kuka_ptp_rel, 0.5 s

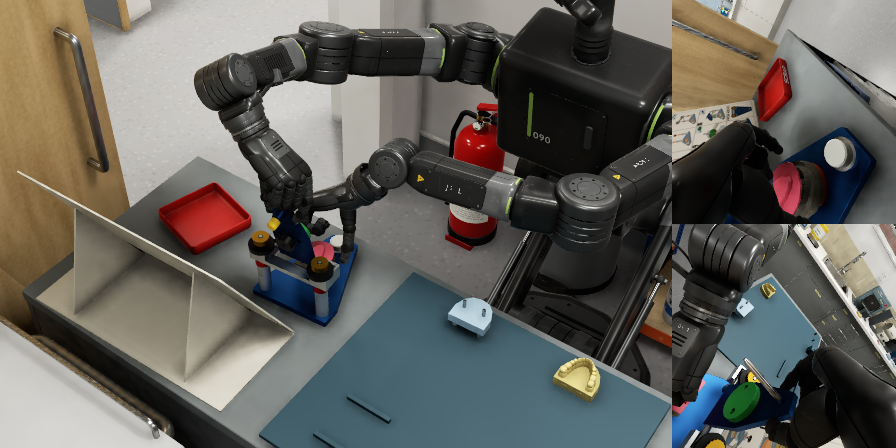R joints 117 29 -85 39 126 -97 -77, 613 -227 229, 17 1 -99, -8 100 0, 20, tips 15 23 124, 15 70 125, 6 45 63, -10 43 56, -22 42 51. L joints 104 -8 -90 72 76 -51 -7, 516 -238 66, 42 3 -91, -7 100 0, 55, tips 15 1 124, 15 -95 125, 6 -44 74, -10 -40 66, -21 -39 59. Torso joints 212. Base. Camera 1465 540 1293, -57 -45 -69, -60 80 -2

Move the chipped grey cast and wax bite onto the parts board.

R: GRIP(4.6)
L: PTP_REL {A1 -2.34, A2 -0.24, A3 -1.27, A4 -1.89, A5 -1.22, A6 1.74, A7 -0.98}
